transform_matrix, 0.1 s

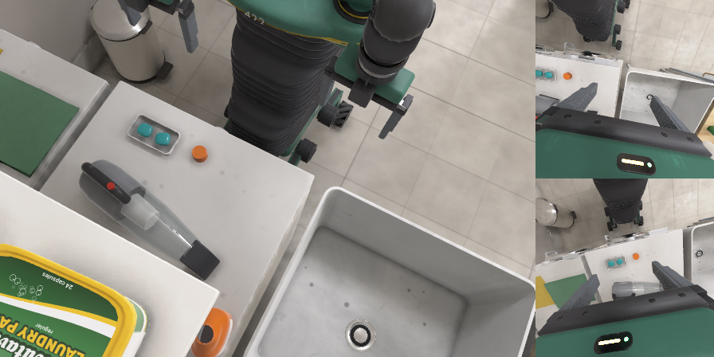R 451 -40 405, 0 0 -100, -7 100 0, 110. L 395 329 368, 3 0 -100, 0 100 0, 110. Camera 791 372 1065, -29 -15 -95, -52 85 2
right matrix: -0.998 -0.066 -0.003 0.451 -0.066 0.998 -0.002 -0.040 0.004 -0.002 -1.000 0.405; gripper: 0.110
left matrix: -1.000 0.000 0.026 0.395 0.000 1.000 0.000 0.329 -0.026 0.000 -1.000 0.368; gripper: 0.110

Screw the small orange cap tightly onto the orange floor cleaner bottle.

right matrix: -0.979 -0.204 -0.004 0.460 -0.204 0.979 -0.004 -0.032 0.005 -0.003 -1.000 0.366
left matrix: -0.996 -0.009 0.090 0.431 -0.008 1.000 0.009 0.324 -0.090 0.008 -0.996 0.352
